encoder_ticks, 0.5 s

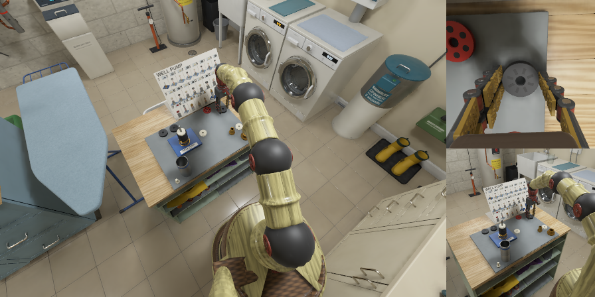R joints -2 65 13 42 0 59 -23, 848 27 835, 0 0 -100, 41 -91 0, 52. Torso joints 258. Camera 48 180 1732, 48 -9 -87, -19 -98 0
2027,2789,2196,2524,2047,2725,1791,52,258

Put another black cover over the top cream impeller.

2002,2690,2228,2606,2046,2709,1816,43,258
